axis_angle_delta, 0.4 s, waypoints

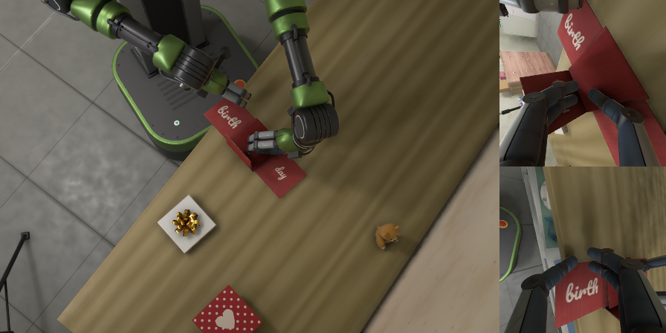R 385 -9 24, 41 48 -78, 80 21 55, 14, tips 0 -16 146, 12 15 146, -12 15 147. L 524 -47 36, -44 -60 -67, 40 53 -75, 14, tips 0 17 146, 12 -15 146, -12 -15 146. Base. Camera 820 -270 1281, -21 14 -97, 54 84 1

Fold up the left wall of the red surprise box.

right position: -0.2 -6.9 -0.1; rotation: -0.35 -0.22 0.91 19.7; gripper: 2.1; thumb: 0.0 -0.7 0.2; index: 0.0 0.1 0.0; middle: 0.0 0.1 0.0
left position: -0.1 0.1 -0.3; rotation: 0.62 -0.68 0.39 0.1; gripper: 2.6; thumb: 0.0 1.2 0.3; index: 0.0 -0.1 0.1; middle: 0.0 -0.1 0.1
